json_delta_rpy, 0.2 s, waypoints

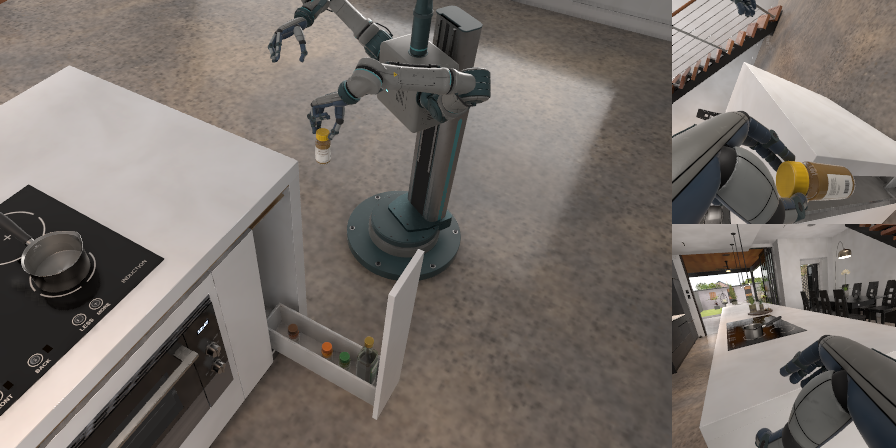R 525 -19 1102, 30 72 -63, 95 -20 22, 64, tips 15 10 122, 21 88 123, 4 89 123, -12 90 120, -28 90 104. L 568 282 1042, 35 18 -92, -42 91 2, 33, tips 15 -20 122, 24 -68 123, 6 -68 123, -8 -29 64, -17 -31 56. Camera 1124 1374 2006, -32 -59 -74, -88 48 1

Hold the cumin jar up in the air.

{"right": {"position": {"x": -4.9, "y": 7.9, "z": -19.1}, "rotation": {"roll": 9.6, "pitch": 0.7, "yaw": 0.1}, "grip": 0.73, "thumb": {"thumb_x": 0.3, "thumb_y": -4.1, "thumb_z": -0.2}, "index": {"index_x": 0.0, "index_y": 1.5, "index_z": 0.0}, "ring": {"ring_x": 0.0, "ring_y": -0.2, "ring_z": 0.0}, "little": {"little_x": -0.4, "little_y": -0.3, "little_z": -0.5}}, "left": {"position": {"x": -11.9, "y": -47.3, "z": 16.0}, "rotation": {"roll": -0.1, "pitch": 0.0, "yaw": -0.1}, "grip": 0.19, "thumb": {"thumb_x": 0.0, "thumb_y": -10.2, "thumb_z": -2.1}, "index": {"index_x": -0.8, "index_y": 5.8, "index_z": -1.0}, "middle": {"middle_x": -0.1, "middle_y": 5.8, "middle_z": -1.9}, "ring": {"ring_x": -0.2, "ring_y": -0.1, "ring_z": -1.5}, "little": {"little_x": 0.5, "little_y": 0.0, "little_z": 0.7}}}
